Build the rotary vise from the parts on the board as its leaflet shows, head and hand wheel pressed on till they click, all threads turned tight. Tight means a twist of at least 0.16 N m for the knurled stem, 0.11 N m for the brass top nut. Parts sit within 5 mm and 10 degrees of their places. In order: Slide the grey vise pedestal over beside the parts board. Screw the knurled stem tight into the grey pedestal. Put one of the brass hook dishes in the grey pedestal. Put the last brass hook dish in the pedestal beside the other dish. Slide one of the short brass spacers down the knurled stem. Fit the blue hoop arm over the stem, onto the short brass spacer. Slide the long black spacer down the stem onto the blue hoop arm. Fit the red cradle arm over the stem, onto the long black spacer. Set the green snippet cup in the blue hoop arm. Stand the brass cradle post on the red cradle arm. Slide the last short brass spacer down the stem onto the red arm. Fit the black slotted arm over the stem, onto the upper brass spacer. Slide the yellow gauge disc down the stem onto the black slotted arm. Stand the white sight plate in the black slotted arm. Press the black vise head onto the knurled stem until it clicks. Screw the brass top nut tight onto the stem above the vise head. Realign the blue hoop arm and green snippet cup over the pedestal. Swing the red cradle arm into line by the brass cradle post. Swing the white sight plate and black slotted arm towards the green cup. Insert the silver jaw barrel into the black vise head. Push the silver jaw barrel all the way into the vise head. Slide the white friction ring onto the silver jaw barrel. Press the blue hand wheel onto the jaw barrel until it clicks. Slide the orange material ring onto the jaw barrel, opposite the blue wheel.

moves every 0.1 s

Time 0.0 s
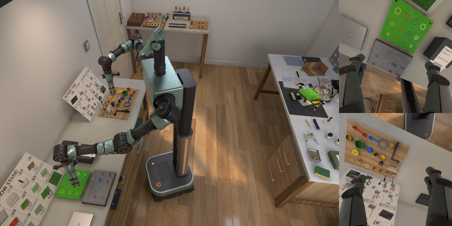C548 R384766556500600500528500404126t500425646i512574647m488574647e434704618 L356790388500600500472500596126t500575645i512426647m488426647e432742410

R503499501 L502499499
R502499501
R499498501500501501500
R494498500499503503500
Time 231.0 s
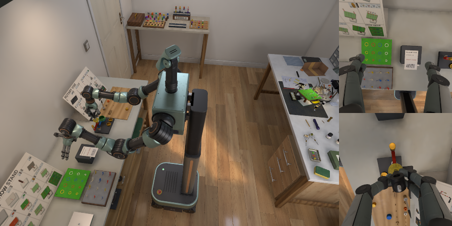C548 R353796507493600494402494519010t500487645i512515646m488514646e437749511 L343772423471596504514500599126t500575645i512426647m488426647e427758410

R502511500
R502513500
R501515501
R501515500
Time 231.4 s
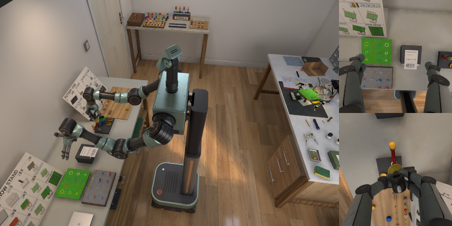C548 R353799507492600495402493519010t500487645i512514645m488514645e437749511 L343772422471596504514500599126t500575645i512426647m488426647e427758410

R502514500t500529483i500479491m500479491
hold
R501507500
R501503500
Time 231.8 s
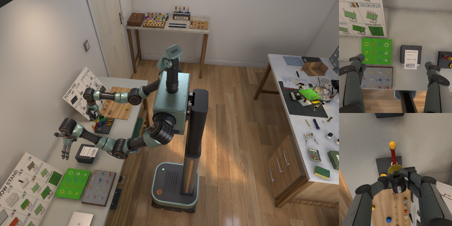C548 R354800507492600495402493519010t500487644i512514645m488514645e437749512 L343772423471596504514500599126t500575645i512426647m488426647e427758410

R501499500
R501497500
R501497500
hold
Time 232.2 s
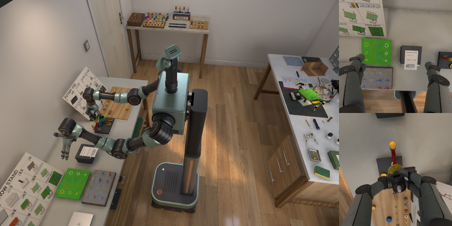C548 R354800507493600494402494519010t500487644i512515646m488515646e437749511 L342772423471596504514500599126t500575645i512426647m488426647e427758410

hold
R501497500
hold
R501496500
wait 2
Rt500515493i500488496m500488496
Rt500501500i500499500m500499500
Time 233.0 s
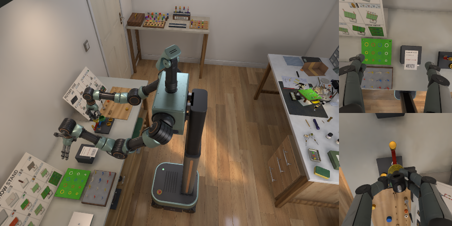C548 R354800507493600494402494519010t500487644i512515646m488515646e438750511 L343772423471596504514500599126t500575645i512426647m488426647e427758410

R501496500t500499500i500501500m500501500
Rt500498500i500503500m500503500
Rt500498499i500504499m500504499
Rt500492499i500508499m500508499
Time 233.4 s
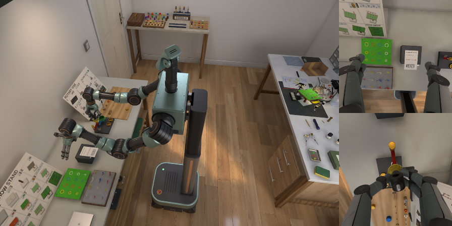C548 R353799507493600494402494519018t500483645i512518646m488518647e437749511 L343772423471596504514500599126t500575645i512426647m488426647e427758410

Rt500487499i500509500m500512499
Rt500489500m500509500
Rt500494501m500504501
Ri500502501
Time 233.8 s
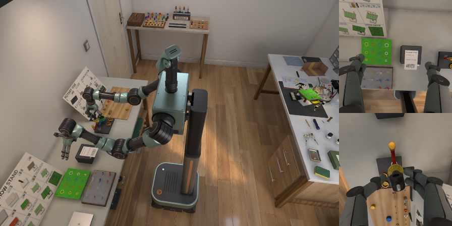C548 R353799507493600494402494519039t500471645i512526646m488528647e437749511 L343772423471596504514500599126t500575645i512426647m488426647e427758410

hold
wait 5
R502495500
R502487500
R502477500
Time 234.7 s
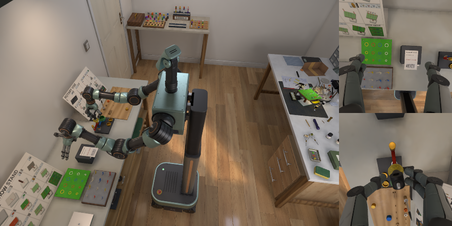C548 R353797507493600494402494519039t500471646i512527647m488528647e437749511 L343772423471596504514500599126t500575645i512426647m488426647e427758410

R502468500
R509470509500498500500
R521481524501496499500
R531497537501494499500
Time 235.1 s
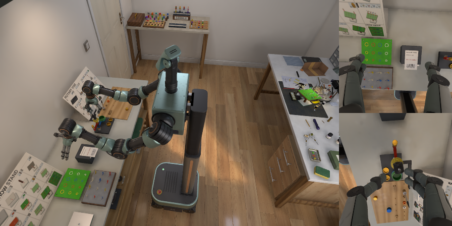C548 R357786512493600495401494516039t500471646i512527647m488528647e438751513 L342772422471596504514500599126t500575645i512426647m488426647e427758410

R534512543501493499500
R535522544502493499500
R535526543502492499500
R533529540501492499500
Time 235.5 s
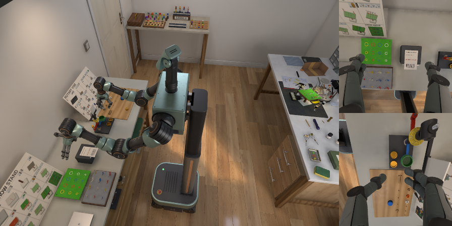C548 R372794530494600496400494505039t500471646i512527647m488528647e450764523 L343772423471596504514500599126t500575645i512426647m488426647e427758410

R532531539501492499500
R532533538502491499500
R531534538502491499500
R530535537502492500500
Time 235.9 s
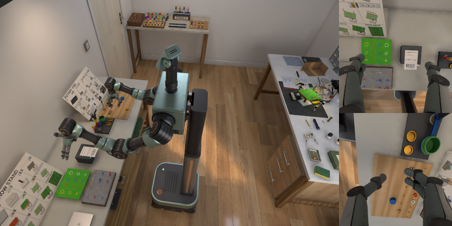C548 R386808547496600498400496492039t500471646i512527647m488528647e464773535 L343772423471596504514500599126t500575645i512426647m488426647e427758410

R531537537502493500500
R528535532501494500500
R524532528501494500500
R519526523501495500500
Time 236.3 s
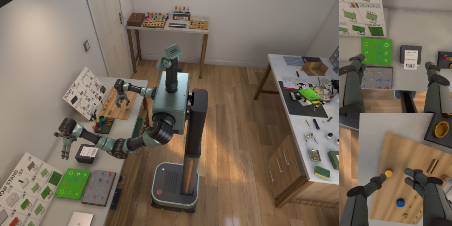C548 R398824561496600499402496482039t500471646i512527647m488528647e478776546 L343772423471596504514500599126t500575645i512426647m488426647e427758410

R514519516501497500500
R508511508
R504504503
hold
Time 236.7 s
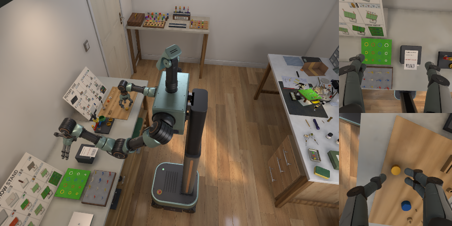C548 R401830566496600500402496479039t500471646i512527647m488528647e482777549 L343772423471596504514500599126t500575645i512426647m488426647e427758410

hold
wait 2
R501499499
R500499498
hold
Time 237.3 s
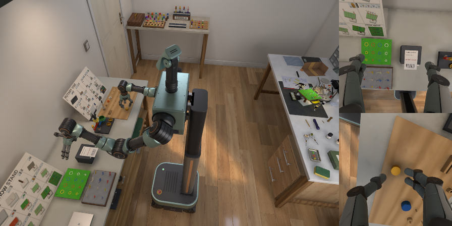C548 R401830566496600500402496479039t500471646i512527647m488528647e482777549 L343772423471596504514500599126t500575645i512426647m488426647e427758410

hold
hold
R502507499t500503499i500498499m500498499
R502515498500499499500t500507498i500494499m500494499
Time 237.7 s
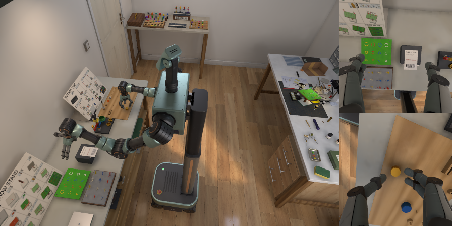C548 R402833565497600500402497479037t500473645i512526646m488527646e482777549 L343772423471596504514500599126t500575645i512426647m488426647e427758410

R502517498t500503499i500497499m500498499
R500514499500500500500t500507499i500494499m500494499
R501508499t500498502i500501501m500501501
Rt500498501i500502501m500501501
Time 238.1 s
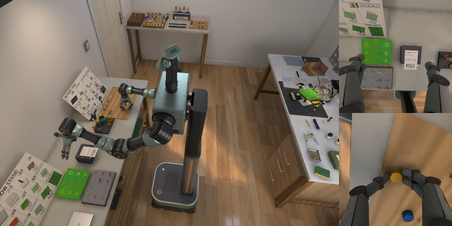C548 R401838565497600500402497479029t500477645i512523646m488523646e481777547 L343772423471596504514500599126t500575645i512426647m488426647e427758410

hold
hold
Rt500504500i500495500m500496500
Rt500511500i500489500m500489500
Rt500504499i500497499m500497499
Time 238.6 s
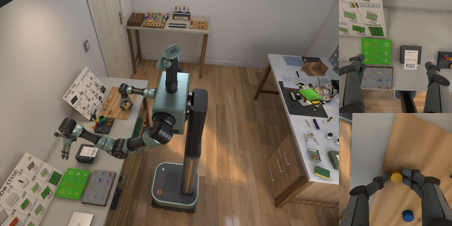C548 R402838565497600500402497479025t500479645i512520647m488521647e481777547 L343772423471596504514500599126t500575645i512426647m488426647e427758410

Rt500502500i500497500m500498500
Rt500503499i500497499m500498499
Rt500509497i500492498m500493498
Rt500514495i500488496m500489497
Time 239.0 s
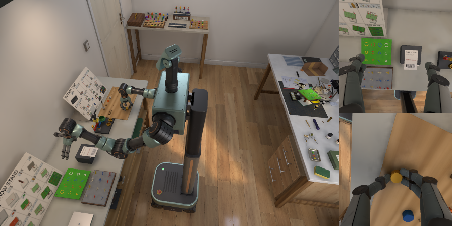C548 R402838565497600500402497479018t500482645i512517646m488518646e481777547 L343772423471596504514500599126t500575645i512426647m488426647e427758410

Rt500515495i500488496m500488497
Rt500514495
hold
Rm500490496
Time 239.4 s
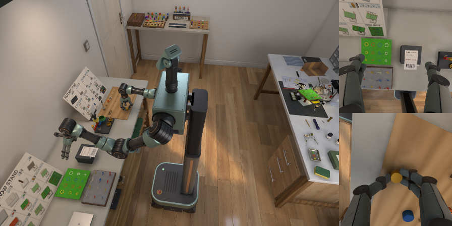C548 R402838565497600500402497479016t500483645i512517646m488517646e481777547 L343772423471596504514500599126t500575645i512426647m488426647e427758410

hold
hold
hold
R501497500
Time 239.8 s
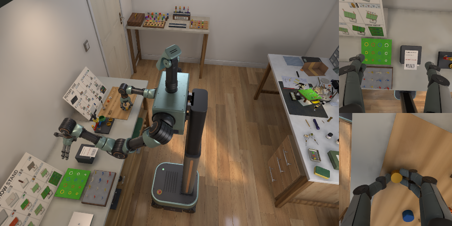C548 R402838565497600500402497479016t500483645i512517646m488517646e481777547 L343772423471596504514500599126t500575645i512426647m488426647e427758410

R501490500
R500481498500499501500
R497474493502492504500
R493470488503483506500
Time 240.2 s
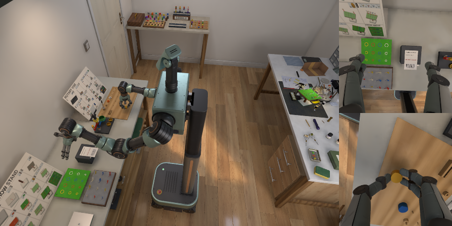C548 R400829564493600501405494470016t500483645i512517646m488517646e482777548 L343772423471596504514500599126t500575645i512426647m488426647e427758410

R487467480504475507500
R482468475504470506500
R480471474505468505500
R480473475505468504500
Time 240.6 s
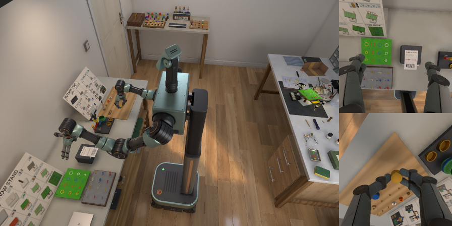C548 R392816553484599502428490431016t500483645i512517646m488517646e479778542 L343772423471596504514500599126t500575645i512426647m488426647e427758410

R480474475505468503500
R481476476505467502500
R482477476505467501500
R482477476505467501500
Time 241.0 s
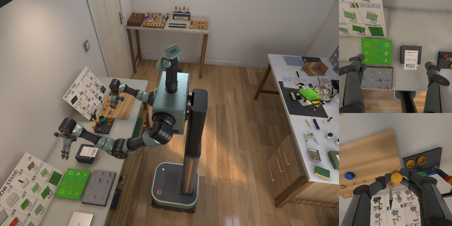C548 R383806543481598501469495405016t500483645i512517646m488517646e470777533 L343772423471596504514500599126t500575645i512426647m488426647e427758410

R482477475506467501500
R481477476506467500500
R482479477505468499500
R482479476505467499500
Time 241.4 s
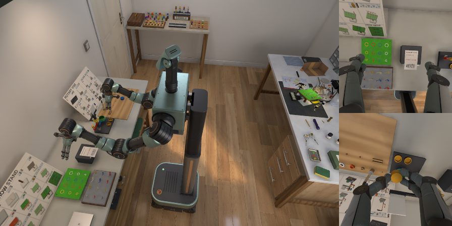C548 R374797533481598499518502402016t500483645i512517646m488517646e459772524 L343772423471596504514500599126t500575645i512426647m488426647e427758410

R481478475505466499500
R480478475505467498500
R480478474505467497500
R478478472505467497500
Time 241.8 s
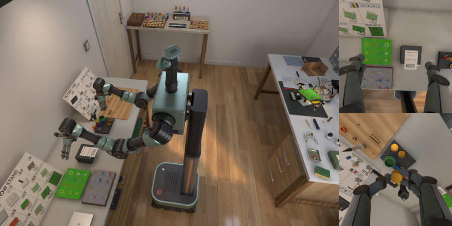C548 R365788522486599498563507423016t500483645i512517646m488517646e448763517 L343772423471596504514500599126t500575645i512426647m488426647e427758410

R477479472504468496500
R477479471504468494500
R480484475503474493500
R483489478501479493500
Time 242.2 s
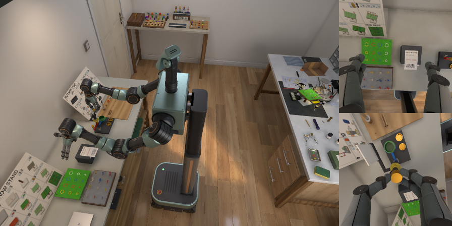C548 R355781510497600499590502457016t500483645i512517646m488517646e435746511 L342772422471596504514500599126t500575645i512426647m488426647e427758410

R488497485501484494500
R495506493501490496500
R500508498500495498500
R502504500
